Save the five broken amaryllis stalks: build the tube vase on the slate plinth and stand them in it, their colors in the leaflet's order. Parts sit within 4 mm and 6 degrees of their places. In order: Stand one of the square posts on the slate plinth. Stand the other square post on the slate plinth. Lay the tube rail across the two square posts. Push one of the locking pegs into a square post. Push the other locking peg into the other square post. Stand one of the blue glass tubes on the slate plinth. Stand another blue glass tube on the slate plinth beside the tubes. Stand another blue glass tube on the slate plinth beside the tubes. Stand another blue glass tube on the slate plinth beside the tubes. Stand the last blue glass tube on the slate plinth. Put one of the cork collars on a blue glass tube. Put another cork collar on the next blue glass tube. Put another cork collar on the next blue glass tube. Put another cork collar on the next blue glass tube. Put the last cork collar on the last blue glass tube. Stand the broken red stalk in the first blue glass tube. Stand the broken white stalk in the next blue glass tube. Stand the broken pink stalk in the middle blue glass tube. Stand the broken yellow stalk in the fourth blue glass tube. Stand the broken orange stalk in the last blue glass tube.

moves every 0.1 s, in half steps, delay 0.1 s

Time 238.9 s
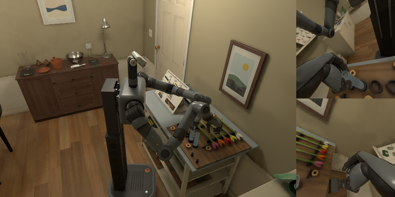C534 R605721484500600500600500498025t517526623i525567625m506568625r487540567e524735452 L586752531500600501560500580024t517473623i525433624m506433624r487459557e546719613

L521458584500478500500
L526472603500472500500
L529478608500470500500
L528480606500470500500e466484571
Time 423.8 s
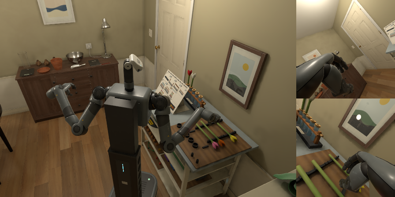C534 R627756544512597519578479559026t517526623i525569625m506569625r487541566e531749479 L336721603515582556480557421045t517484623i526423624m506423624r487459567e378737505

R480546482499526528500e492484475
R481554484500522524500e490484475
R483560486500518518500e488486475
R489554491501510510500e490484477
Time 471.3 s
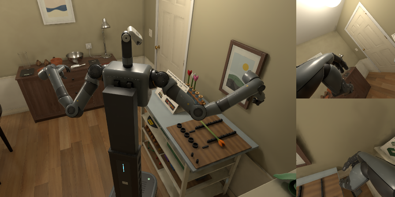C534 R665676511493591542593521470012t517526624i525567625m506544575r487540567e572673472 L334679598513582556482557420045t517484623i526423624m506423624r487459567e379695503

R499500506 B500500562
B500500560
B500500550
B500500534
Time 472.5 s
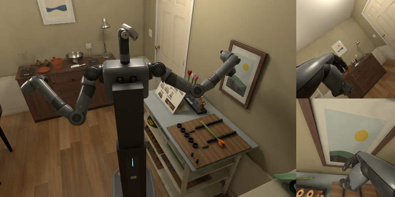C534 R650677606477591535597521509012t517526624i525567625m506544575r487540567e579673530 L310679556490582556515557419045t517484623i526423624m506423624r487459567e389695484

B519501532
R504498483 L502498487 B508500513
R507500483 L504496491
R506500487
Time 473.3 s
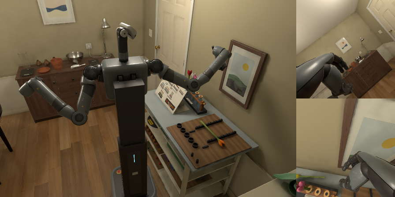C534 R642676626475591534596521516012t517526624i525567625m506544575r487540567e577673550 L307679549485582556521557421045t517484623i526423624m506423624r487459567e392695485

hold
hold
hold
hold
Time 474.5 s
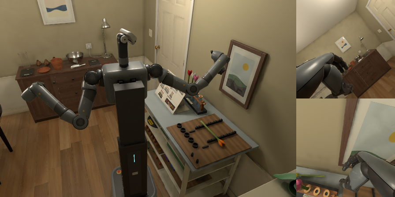C534 R642687626475591534596521516012t517526624i525567625m506544575r487540567e576682550 L307690549485582556521557421045t517484623i526423624m506423624r487459567e392704485

R500548500e498546499 L500548500e503544502
R500540497e500542500 L500540500e500540500
R500538497e500540500 L500540500e498540499
R500542500e501540498 L500540500e500542500
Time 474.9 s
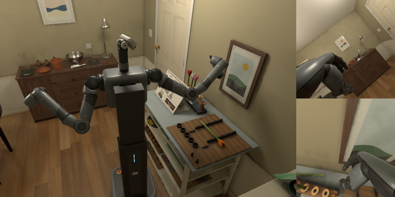C534 R642697626475591534596521516012t517526624i525567625m506544575r487540567e576692550 L307700549485582556521557421045t517484623i526423624m506423624r487459567e393714485

R499544502e500542500 L500544500e500542500
R500540500e500542500 L500540500e500542500
R500540500e500542500 L500542500e500542500
R500540500e500540500 L500540500e498542499
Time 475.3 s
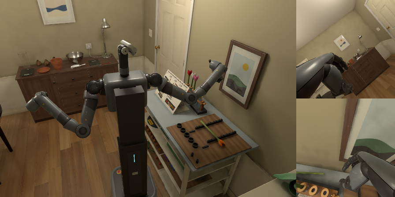C534 R642706626475591534596521516012t517526624i525567625m506544575r487540567e576701550 L307709549485582556522557421045t517484623i526423624m506423624r487459567e393723485

R500542500e500542500 L498542499e500542500
R500542500e500542500 L500540500e500540500
R500540500e500540500 L500540500e500540500
R500540500e500540500 L500542500e500540500
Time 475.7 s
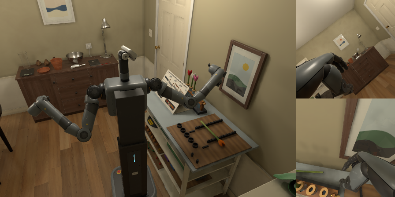C534 R642715626475591534596521516012t517526624i525567625m506544575r487540567e576710550 L307718549485582556521557421045t517484623i526423624m506423624r487459567e393732485

R500540500e500540500 L500540500e500540500
R500540500e500540500 L500540500e500540500
R500538500e500540500 L500538500e498540499
R500542500e500542500 L500542500e500542500
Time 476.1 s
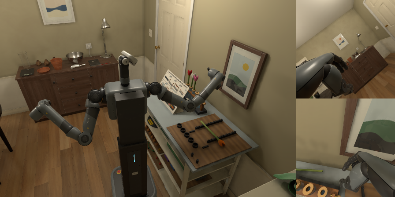C534 R642724626475591534596521516012t517526624i525567625m506544575r487540567e576719550 L307727549485582556522557421045t517484623i526423624m506423624r487459567e393741485

R500542500e500542500 L500542500e500542500
R500542500e500542500 L500542500e500542500
R500540500e500542500 L500540500e500542500
R500542500e500542500 L500542500e500542500
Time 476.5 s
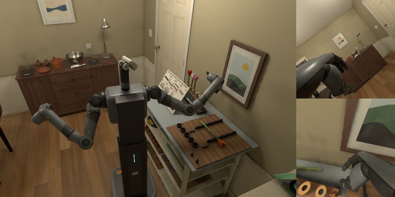C534 R642733626475591534596521516012t517526624i525567625m506544575r487540567e576728550 L307736549485582556522557421045t517484623i526423624m506423624r487459567e393750485

R500540500e500542500 L500540500e498540499
R500540500e500542500 L500540500e498542499
R500536500e502540501 L500536500e496540499
R500530500e503536502 L500530500e494538498
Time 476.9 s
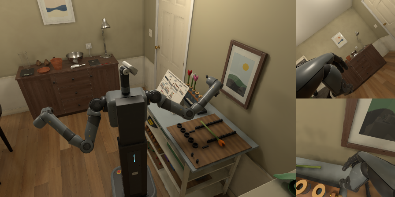C534 R642742626475591534596521516012t517526624i525567625m506544575r487540567e576737550 L307745549485582556522557421045t517484623i526423624m506423624r487459567e393759485

R500520500e502526501 L500522500e497526498
R500512500e500514500 L500512500e498514499
hold
hold
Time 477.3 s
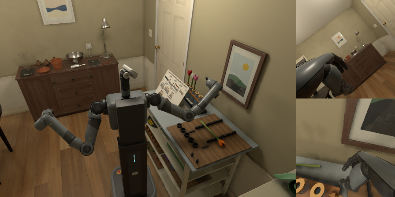C534 R642746626475591534596521516012t517526624i525567625m506544575r487540567e577743550 L307748549485582556522557421045t517484623i526423624m506423624r487459567e392765485

hold
hold
R501512520500496500500
R504526539500494500500
R507536556500490500500
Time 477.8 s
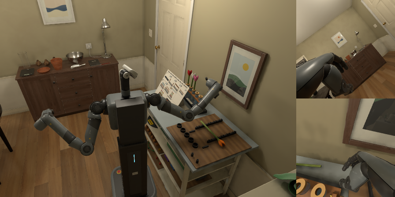C534 R642747629474591533596521518012t517526624i525567625m506544575r487540567e577743551 L307749549485582556522558421045t517484623i526423624m506423624r487459567e392765485

R509542565500490500500
R509544567500490500500e504504547
R510544566501490498500e503504548
R507544566501490498500e502502550
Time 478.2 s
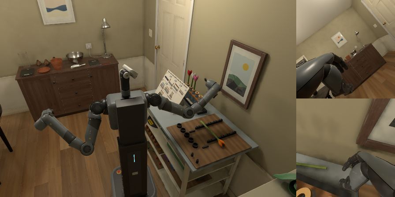C534 R644756642471591531594521525012t517526624i525567625m506544575r487540567e578743559 L307748549485582556522557421045t517484623i526423624m506423624r487459567e392765485

R504548564500490500500e500502549
R501548564500492500500e497504549
R498550562501496498500
R495550560501498498500
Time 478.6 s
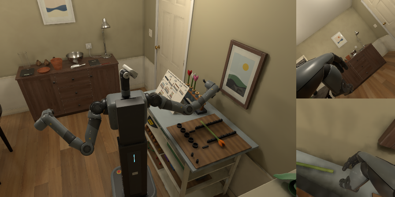C534 R644767656469591528592522532012t517526624i525567625m506544575r487540567e578743570 L307749549485582556522557421045t517484623i526423624m506423624r487459567e392765485

R493552556501498498500
R493546549
R491540540
R491532533
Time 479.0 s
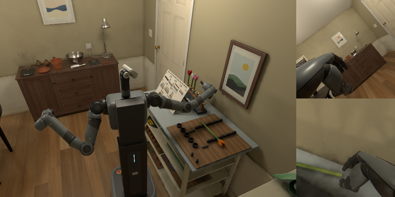C534 R643777668469591528592521533012t517526624i525567625m506544575r487540567e577744579 L307749549485582556522557421045t517484623i526423624m506423624r487459567e392765485

R493528527 L498502499
R497516515
hold
R500500500
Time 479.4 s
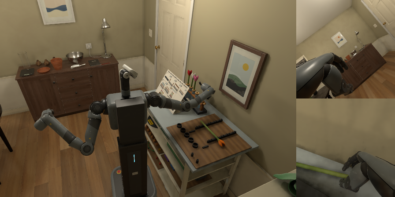C534 R642782672469591528592521533012t517526624i525567625m506544575r487540567e576744583 L307749549485582555522557421045t517484623i526423624m506423624r487459567e392765485

hold
hold
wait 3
R501498498
hold
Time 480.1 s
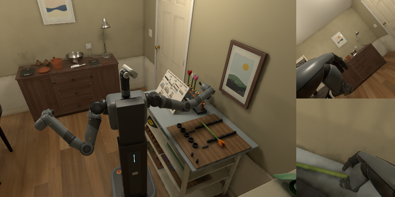C534 R642782672469591529592521533012t517526624i525567625m506544575r487540567e576744583 L307749549485582556522557421045t517484623i526423624m506423624r487459567e392765485

hold
hold
R503512502
R504526505
R503532507
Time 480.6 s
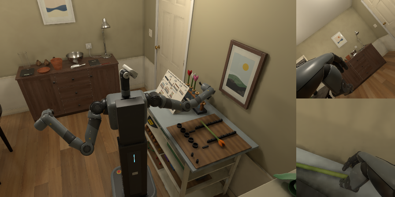C534 R642782672469591529592521533012t517526624i525567625m506544575r487540567e576744583 L307749549485582556522557421045t517484623i526423624m506423624r487459567e392765485

R503530507500502500500
R501522506
R500516503
R499510502
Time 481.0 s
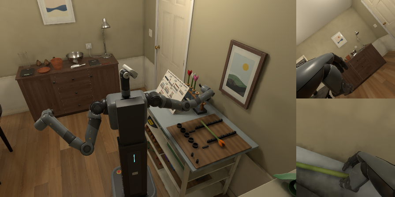C534 R643789674469591529592521532012t517526624i525567625m506544575r487540567e575745586 L307749549485582556522557421045t517484623i526423624m506423624r487459567e392765485

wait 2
R500502500
R500504500
hold
R498504499
hold
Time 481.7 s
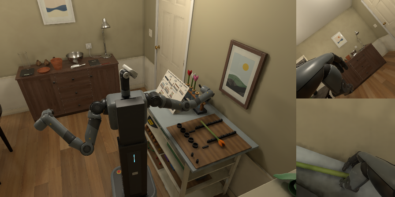C534 R643790674470591529592521532012t517526624i525566625m506544575r487540567e574745586 L307749549485582556522557421045t517484623i526423624m506423624r487459567e392765485

hold
R500504500499500502500t500503500i500498500
R500502500t500505500i500496500
Rt500505500
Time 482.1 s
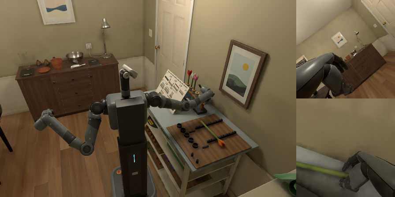C534 R643790674470591529592521532011t517527624i525566625m506544575r487540567e575745586 L307749549485582556522557421045t517484623i526423624m506423624r487459567e392765485

Rt500505500i500496500
Rt500504500i500496500
Rt500504500i500496500
Rt500504500i500495500
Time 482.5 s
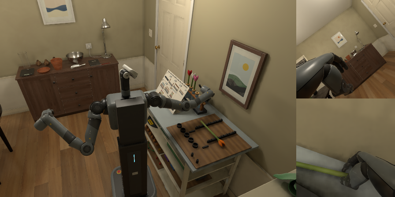C534 R643790674469591529592521532003t517533624i525561625m506544575r487540567e575745586 L307749549485582556522557421045t517484623i526423624m506423624r487459567e392765485

Rt500502499i500498499m500500499
Rt501506498i500494498m500500497r500500498
Rt501510496i499491496r500500497
Rt501508497i500492497m500500497
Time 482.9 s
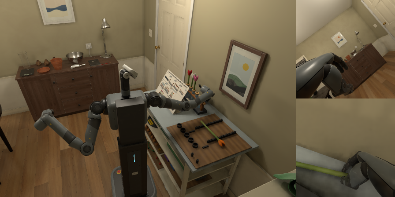C534 R642790674469591529592521532001t517534623i525560625m506544574r487540566e575745586 L307749549485582556522557421045t517484623i526423624m506423624r487459567e392765485

Rt501504499i500496499m500500497r500500497
Rt501503499i500498499m500500497r500500497
Rm500500497r500500497
R501498498m500500497r500501498
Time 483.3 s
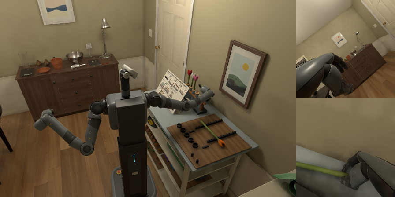C534 R642790674469591529592521532001t517534623i525560624m506544570r487540562e575745586 L307749549485582556522557421045t517484623i526423624m506423624r487459567e392765485

R502496494r500501498
R505494486
R508496481500502500500
R510496475
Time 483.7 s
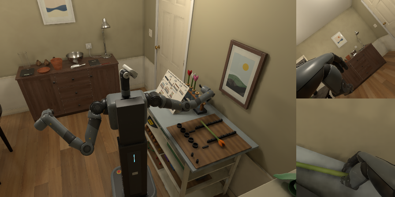C534 R643789672469591529592521532001t517534623i525560624m506544568r487541560e575745585 L307749549485582555522557421045t517484623i526423624m506423624r487459567e392765485

R512494472
R514494466500502500500
R518492461
R518492457500502500500
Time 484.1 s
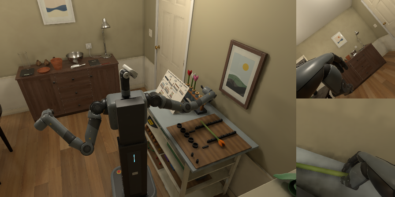C534 R646788665470591529593521530001t517534623i525560624m506544568r487541560e576745580 L307749549485582555522557421045t517484623i526423624m506423624r487459567e392765485

R518494457501502498500
R518496457502504497500
R517494458502504497500
R514494459502504497500
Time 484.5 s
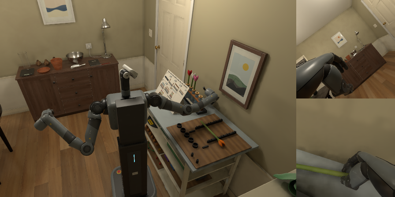C534 R650787656472591531594519529001t517534623i525560624m506544568r487541560e577746573 L307749549485582556522557421045t517484623i526423624m506423624r487459567e392765485

R512494462502504497500
R509496470
R507496480501502498500
R504496491
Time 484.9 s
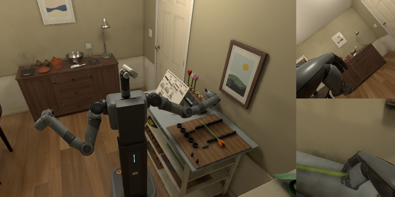C534 R653786649474591533595517527001t517534623i525560624m506544568r487541560e577747566 L307749549485582556522557421045t517484623i526423624m506423624r487459567e392765485

hold
hold
hold
R503498492
R507494480501502498500
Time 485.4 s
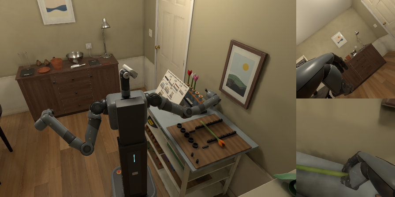C534 R653785648475591533595516526001t517534623i525560624m506544568r487541560e577747565 L307749549485582556522557421045t517484623i526423624m506423624r487459567e392765485

R509490467502504497500e494508477
R511486456502506497500e493510468
R514484449503506495500e495506462
R515484444502506494500e493504458
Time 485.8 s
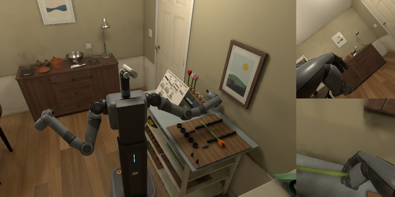C534 R656783640478591535596514523001t517534623i525560624m506544568r487541560e576748560 L307749549485582556522557421045t517484623i526423624m506423624r487459567e392765485

R513482443502506494500e490504459
R511486442503508495500 L500500500
R508486437502510497500
R505486430502512497500
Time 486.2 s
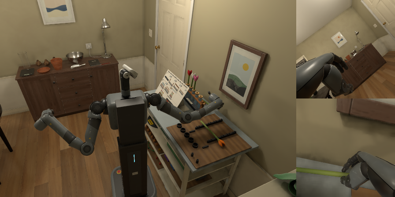C534 R659780628484591538598509518001t517534623i525560624m506544568r487541560e574749551 L307749549485582555522557421045t517484623i526423624m506423624r487459567e392765485

R503488429501512498500
R502490428500510500500e481506457
R498492426500510500500e478508458
R495494423500512500500e474506453
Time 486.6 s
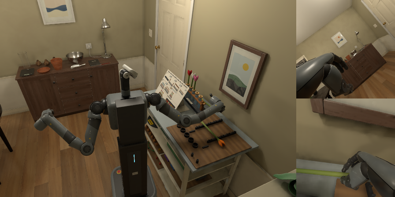C534 R659777612489591540599508510001t517534623i525560624m506544568r487541560e570749540 L307749549485582556522557421045t517484623i526423624m506423624r487459567e392765485

R492494424499514502500e473502454
R492496424499512502500e474502457
R497498432500508500500e476502464
R500500437500506500500e479500471
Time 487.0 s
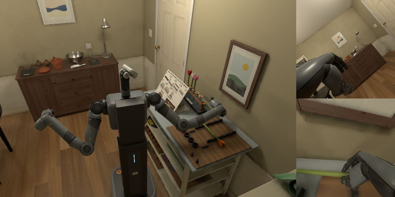C534 R658776595493591540600508500001t517534623i525560624m506544568r487541560e564750530 L307749549485582556522557421045t517484623i526423624m506423624r487459567e392765485

R501502440500506500500e481498475
R502502441499506502500e482498477
R503502443e487498481
R504500449500502500500e487498484
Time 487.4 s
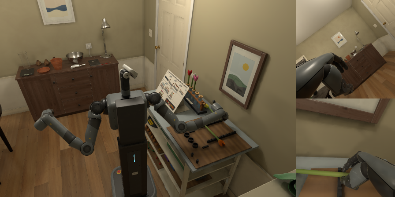C534 R659776582494591541600508496001t517534623i525560624m506544568r487541560e560750524 L307749549485582555522557421045t517484623i526423624m506423624r487459567e392765485

R505500457500502500500e489500488
R504502466500502500500
R503504475
R501500484
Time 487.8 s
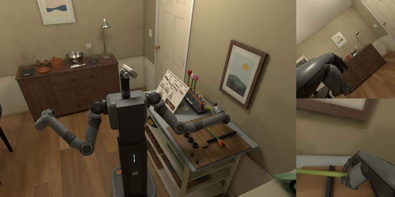C534 R659777574495591541600508495001t517534623i525560624m506544568r487541560e558750522 L307749549485582556522557421045t517484623i526423624m506423624r487459567e392765485

R500500493
hold
R500500500
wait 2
R496506499
